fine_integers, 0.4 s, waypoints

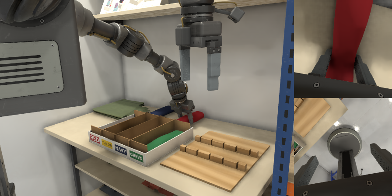R 382 -61 1151, 0 0 -100, 0 -100 0, 110. L 642 526 818, 33 19 -93, 49 -87 0, 46. Base. Camera 114 -545 1259, 28 92 -26, 95 -31 -6
38176,-6138,115133,-31412,-5,1,11000,64210,52584,81847,-28912,-7628,-5671,4645,0,0,0

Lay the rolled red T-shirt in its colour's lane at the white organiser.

38179,-6140,115128,-31409,-3,-3,11000,64172,52600,82032,-28947,-7639,-5676,2187,3,0,0
